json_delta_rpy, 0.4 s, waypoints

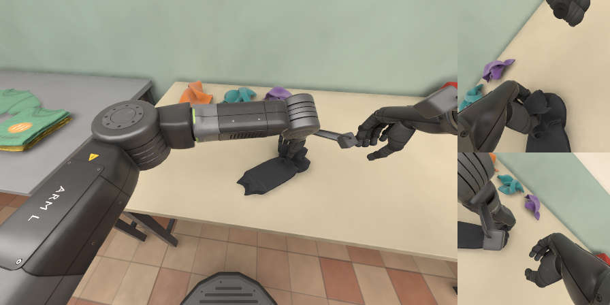R 446 -326 137, 0 0 -100, 100 -1 0, 25, tips 15 27 124, 21 67 125, 4 67 125, -13 68 121, -28 69 110. L 532 -206 17, -3 2 -100, -84 54 4, 8, tips 16 -34 122, 21 -56 124, 4 -58 124, -13 -56 122, -28 -58 109. Base. Head 0 34. Camera 205 -3 399, 66 0 -75, 0 -100 0

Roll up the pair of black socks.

{"right": {"position": {"x": -0.2, "y": 0.0, "z": 0.4}, "thumb": {"thumb_x": 0.1, "thumb_y": -0.6, "thumb_z": 0.6}, "index": {"index_x": 0.1, "index_y": 0.8, "index_z": 0.0}, "middle": {"middle_x": 0.0, "middle_y": -0.1, "middle_z": 0.0}, "little": {"little_x": 0.0, "little_y": 0.2, "little_z": 0.0}}, "left": {"position": {"x": -4.6, "y": 3.0, "z": -1.8}, "rotation": {"roll": -0.1, "pitch": -0.1, "yaw": 0.0}, "grip": 0.00, "thumb": {"thumb_x": 0.1, "thumb_y": -4.8, "thumb_z": -0.1}, "index": {"index_x": -0.1, "index_y": 6.3, "index_z": -0.8}, "middle": {"middle_x": 0.8, "middle_y": 3.9, "middle_z": 0.6}, "ring": {"ring_x": 0.0, "ring_y": 3.7, "ring_z": 0.0}, "little": {"little_x": 0.4, "little_y": 3.8, "little_z": 0.0}}, "base": {"forward": 0.0, "left": 0.1, "turn_left": 0.0}, "head": {"pan": -0.1, "tilt": 0.0}}
